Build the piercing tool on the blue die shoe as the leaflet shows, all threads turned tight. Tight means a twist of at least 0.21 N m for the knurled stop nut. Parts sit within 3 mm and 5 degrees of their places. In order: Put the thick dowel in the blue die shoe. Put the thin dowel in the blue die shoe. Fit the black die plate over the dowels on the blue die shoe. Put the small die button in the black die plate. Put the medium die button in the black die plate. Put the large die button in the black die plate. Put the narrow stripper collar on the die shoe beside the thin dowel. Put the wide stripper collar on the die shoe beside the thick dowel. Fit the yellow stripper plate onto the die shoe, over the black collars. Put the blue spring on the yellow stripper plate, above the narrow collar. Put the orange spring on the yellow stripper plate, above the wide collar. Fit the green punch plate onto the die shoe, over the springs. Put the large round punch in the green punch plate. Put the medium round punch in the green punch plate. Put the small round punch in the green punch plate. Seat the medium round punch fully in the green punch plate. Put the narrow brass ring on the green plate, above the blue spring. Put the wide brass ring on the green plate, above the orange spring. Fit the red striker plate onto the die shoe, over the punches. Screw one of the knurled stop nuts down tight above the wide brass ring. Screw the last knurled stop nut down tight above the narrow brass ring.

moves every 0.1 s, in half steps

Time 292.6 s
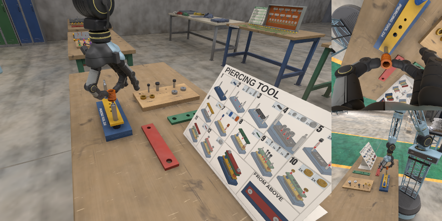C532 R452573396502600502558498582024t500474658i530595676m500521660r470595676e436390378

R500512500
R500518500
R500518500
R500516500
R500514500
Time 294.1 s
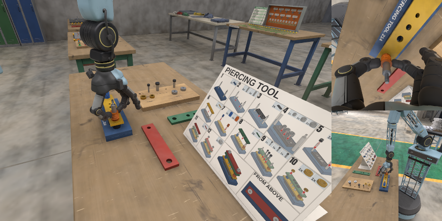C532 R452594396502600501558498581024t500474658i530595676m500521660r470595676e448409393

hold
R500500500
hold
Rt500503499m500494497
R500502500500498500500t500501500m500498499
R500502500500496500500t500499500m500501500
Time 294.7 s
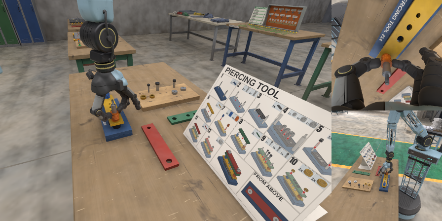C532 R452594396502600502557498582024t500474657i530595676m500521660r470595676e448409393

R500500500500498500500
R500500500500504500500t500499500m500501500
R500498500t500499500m500501500
R500494500t500496500i500502499m500503500r500502499
R500490500t500492502i500511495m500509500r500511494
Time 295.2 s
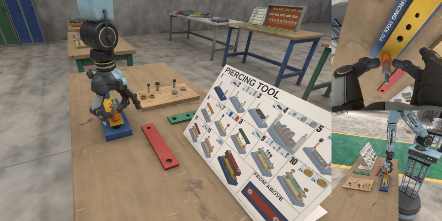C532 R452593396502600502558498581030t500471657i530595675m500524660r470596676e448409393

R500488500t500490501i500516491m500511500r500519489
R500480500t500489506i500521488m500512503r500520488
R500468500t500492506i500519487m500509506r500518488
R501452502500506500500t500496504i500514490r500511492
R504440505500514500500t500499501i500508494r500508494
